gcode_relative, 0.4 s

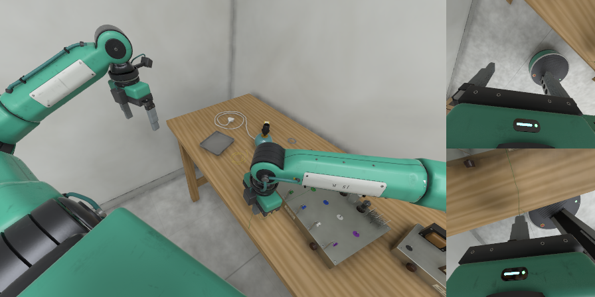R 407 100 98, 0 0 -100, -56 -83 0, 0. L 396 506 283, 0 0 -100, 0 -100 0, 110. Base. Camera 125 46 605, 62 38 -69, 52 -86 0

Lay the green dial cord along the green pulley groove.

T1 G91 G1 X9.7 Y-6.3 Z-51.6 A0.0 B0.0 C0.0 S1.0
